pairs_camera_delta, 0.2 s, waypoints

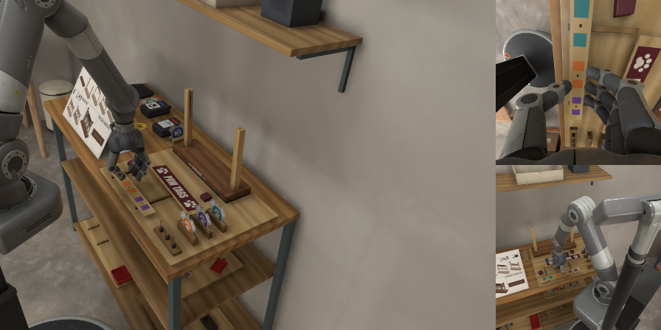R -412 26 1385, -10 82 56, 79 -28 55, 23, tips 0 -24 176, 30 22 178, 0 22 178, -30 22 178. Base. Camera 937, 10 -82 -57

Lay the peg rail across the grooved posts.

position x=-2 y=+19 z=+14 rotation rx=+0.2 ry=+0.4 rz=+0.1 grip=+1 thumb thumb_x=+0 thumb_y=+0 thumb_z=-1 index index_x=+0 index_y=+1 index_z=+0 middle middle_x=+0 middle_y=+0 middle_z=+0 ring ring_x=+0 ring_y=+0 ring_z=+0 | base forward=+0 left=+0 turn_left=+0.0
